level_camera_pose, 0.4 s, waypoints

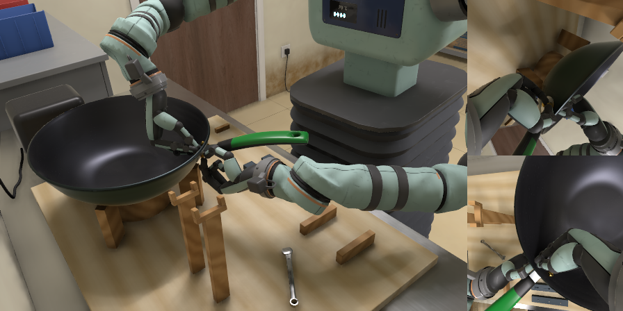R -97 382 600, 83 46 -31, -51 86 -9, 0, tips 10 37 104, 18 38 104, 3 40 105. L -82 397 600, -70 -45 56, 42 -89 -19, 0, tips 15 -28 91, 16 -45 91, 6 -37 56. Base. Camera 1397, -4 56 83, 100 7 0
R476595400583546469449586491000t500500500i500500500m500500500 L479599400430455556542411481000t500500500i500500500m500500500 B500500500

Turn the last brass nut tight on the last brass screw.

R476596400583546469449586491000t503505498i500498499m500498499 L479599400430455556542411480000t500499500i500501500m500500499
